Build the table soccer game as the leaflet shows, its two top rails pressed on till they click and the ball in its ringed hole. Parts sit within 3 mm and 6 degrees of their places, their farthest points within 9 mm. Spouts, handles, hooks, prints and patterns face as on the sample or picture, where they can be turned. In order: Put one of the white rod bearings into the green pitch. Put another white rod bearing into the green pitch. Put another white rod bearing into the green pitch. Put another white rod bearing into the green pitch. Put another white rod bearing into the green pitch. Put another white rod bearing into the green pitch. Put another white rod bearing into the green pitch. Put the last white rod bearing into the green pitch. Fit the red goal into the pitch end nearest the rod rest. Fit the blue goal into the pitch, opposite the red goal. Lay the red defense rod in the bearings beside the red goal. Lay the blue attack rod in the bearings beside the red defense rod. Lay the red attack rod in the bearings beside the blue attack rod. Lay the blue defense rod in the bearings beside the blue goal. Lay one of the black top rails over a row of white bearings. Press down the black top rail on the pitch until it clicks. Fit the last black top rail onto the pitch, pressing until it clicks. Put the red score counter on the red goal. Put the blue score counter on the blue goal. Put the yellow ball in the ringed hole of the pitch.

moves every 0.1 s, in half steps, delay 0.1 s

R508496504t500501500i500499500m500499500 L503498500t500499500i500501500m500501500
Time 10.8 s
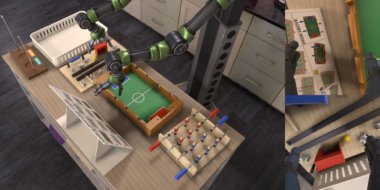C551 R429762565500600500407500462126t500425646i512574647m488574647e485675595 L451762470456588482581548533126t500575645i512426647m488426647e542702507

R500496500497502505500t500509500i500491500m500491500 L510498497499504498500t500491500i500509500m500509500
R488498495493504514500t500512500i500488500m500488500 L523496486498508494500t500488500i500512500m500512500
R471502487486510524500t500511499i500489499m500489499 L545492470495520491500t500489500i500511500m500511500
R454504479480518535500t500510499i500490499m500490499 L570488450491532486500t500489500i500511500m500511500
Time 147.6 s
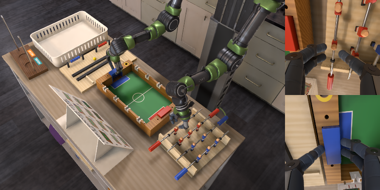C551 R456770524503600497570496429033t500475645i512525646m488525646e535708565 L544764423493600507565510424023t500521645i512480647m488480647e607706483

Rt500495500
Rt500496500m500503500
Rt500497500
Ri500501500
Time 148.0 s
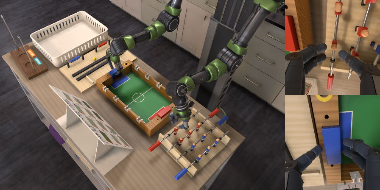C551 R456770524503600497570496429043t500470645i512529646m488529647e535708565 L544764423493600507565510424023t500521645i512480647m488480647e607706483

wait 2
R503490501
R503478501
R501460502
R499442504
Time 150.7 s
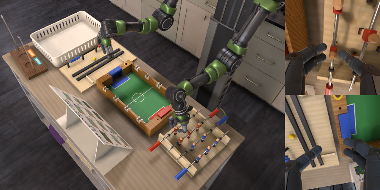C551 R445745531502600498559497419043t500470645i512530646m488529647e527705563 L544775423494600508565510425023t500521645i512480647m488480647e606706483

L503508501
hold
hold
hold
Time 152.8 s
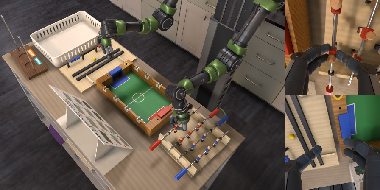C551 R445745531502600498559497419043t500470645i512530646m488529647e527705563 L543766423491599506568510427008t500513644i512488646m488488647e607706483

L448402490482450527500
L435402488482440535500
L428400486483434544500
L424398485486434549500
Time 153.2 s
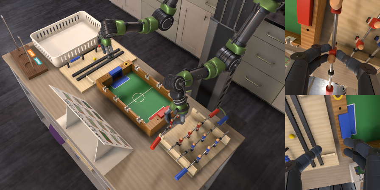C551 R445745531502600498559497419043t500470645i512530646m488529647e527705563 L533751420474596491585518450008t500513644i512488646m488488647e604705482

L424398485490436552500
L422398488493440555500
L423402489498442559500
L424408493505442559500
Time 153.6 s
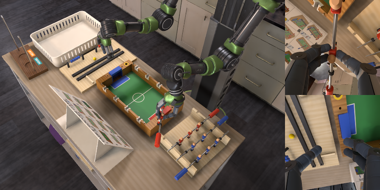C551 R445745531502600498559497419043t500470645i512530646m488529647e527705563 L519735418453584473588542479008t500513644i512488646m488488647e600703481

L431420502513442559500
L436434510521444556500
L448456521532444553500
L457472531539446548500
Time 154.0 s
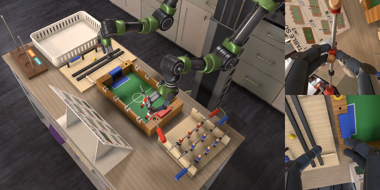C551 R445745531502600498559497419043t500470645i512530646m488529647e527705563 L506723419438569463569571516008t500513644i512488646m488488647e598702480

L468484538547446541500
L477492545552446536500
L486496553557446528500
L493500557560446522500
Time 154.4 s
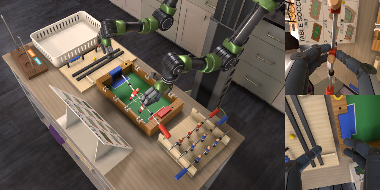C551 R445745531502600498559497419043t500470645i512530646m488529647e527705563 L502722426436568463544571555008t500513644i512488646m488488647e598702480

L503502562561444514500
L514506563561444507500
L526516567560444497500
L537528568557444488500
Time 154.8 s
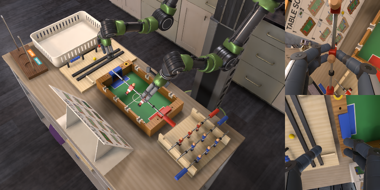C551 R445745531502600498559497419043t500470645i512530646m488529647e527705563 L503723435443576467522552583008t500513644i512488646m488488647e600703482

L548546570554444478500
L557560570551444471500t500477488i500520490m500520490
L561574571548442465500
L560582569545440464500
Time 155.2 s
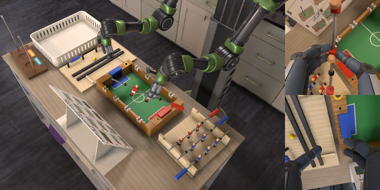C551 R445745531502600498559497419043t500470645i512530646m488529647e527705563 L513734448468592478494521598008t500513644i512488646m488488646e603705484

L558590567539436464500
L555594564532432464500
L548598562525428467500
L542600558520426470500
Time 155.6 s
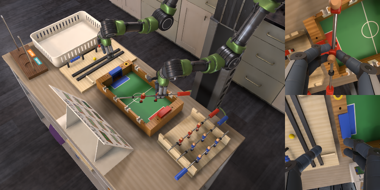C551 R445745531502600498559497419043t500470645i512530646m488529647e527705563 L521748457490599487465508593008t500513644i512488646m488488646e607708489

L531602551512430477500
L523598543507438483500
L516580529503456489500
L510558518501474496500
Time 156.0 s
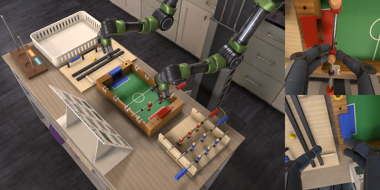C551 R445745531502600498559497419043t500470645i512530646m488529647e527705563 L525764465506600492435510575008t500513644i512488646m488488646e612710493

L505532509499488498500
hold
L503504501500498500500
hold
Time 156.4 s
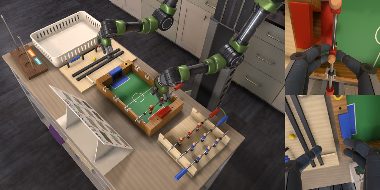C551 R445745531502600498559497419043t500470645i512530646m488529647e527705563 L525769466507599492431510572008t500513644i512488646m488488646e613710494

hold
hold
L503498501499502498500
L503500501500504494500
L503502503499506492500
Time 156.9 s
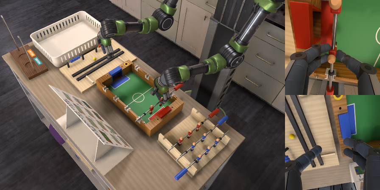C551 R445745531502600498559497419043t500470645i512530646m488529647e527705563 L525769466508599492432511572008t500513644i512488646m488488647e612710493

L503506501
L501508502
L503512501
L503512501
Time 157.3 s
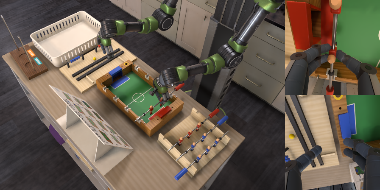C551 R445745531502600498559497419043t500470645i512530646m488529647e527705563 L525771466511599492433513573008t500513644i512488646m488488647e611709493

L503512501
L503512501
L503512501
L502512499
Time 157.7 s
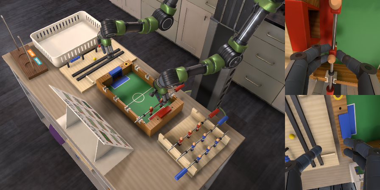C551 R445745531502600498559497419043t500470645i512530646m488529647e527705563 L526773466511599492433513573008t500513644i512488646m488488647e610709493

L502512499
L502512499
Lt500478489i500521490m500521489
L503502501
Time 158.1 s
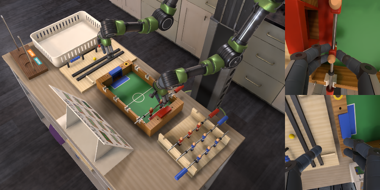C551 R445745531502600498559497419043t500470645i512530646m488529647e527705563 L525775466511599492433513573008t500513644i512488646m488488646e610709493

hold
hold
L502498499
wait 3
Lt500482492i500517493m500517492
Lt500493497i500507497m500507497
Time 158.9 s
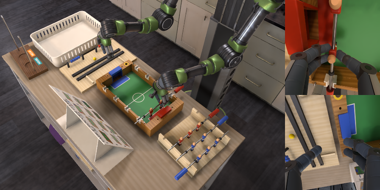C551 R445745531502600498559497419043t500470645i512530646m488529647e527705563 L525775466511599492433513573008t500514644i512488646m488488646e610709493

Lt500501500i500499500m500499500
L503500501t500502500i500498500m500498500
Lt500502500i500497500m500497500
Lt500503500i500496500m500496500
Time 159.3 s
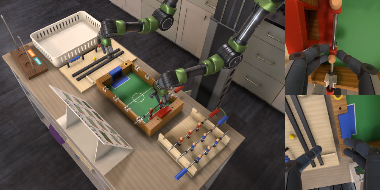C551 R445745531502600498559497419043t500470645i512530646m488529647e527705563 L525775466511599492433513573013t500516645i512486647m488486647e610709493

Lt500505500i500494500m500494500
Li500496500
Lt500502501m500497500
Li500499500
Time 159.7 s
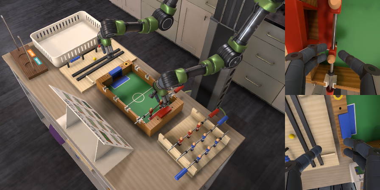C551 R445745531502600498559497419043t500470645i512530646m488529647e527705563 L525776466511599492433513573023t500521645i512481647m488480647e610709493

hold
L503490501
L503480501
L503458501
L504438499
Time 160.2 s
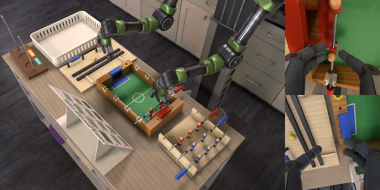C551 R445745531502600498559497419043t500470645i512530646m488529647e527705563 L525773466511599492433513573023t500521646i512480647m488480647e610709493

L511426490
L524422475
L544432448
L565446422502502499500
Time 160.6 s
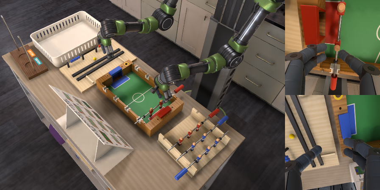C551 R445745531502600498559497419043t500470645i512530646m488529647e527705563 L528761463510599492433513573023t500521646i512480647m488480647e612710492

L583466399
L594480387501502502500
L599490384
L600496381
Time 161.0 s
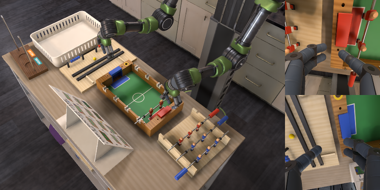C551 R445745531502600498559497419043t500470645i512530646m488529647e527705563 L542757445509599493434512574023t500521646i512480647m488480647e617710489

L600498381500500500500
L599498379501500502500
L597498380499500503500
L594500377497500503500
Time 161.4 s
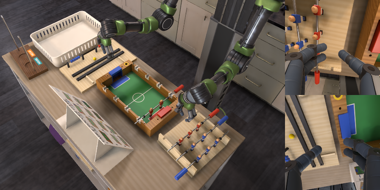C551 R445745531502600498559497419043t500470645i512530646m488529647e527705563 L558757426508599493434510574023t500521646i512480647m488480647e620710483

L592504375493500504500
L590510378493502504500
L587522387
L584534403500504500500
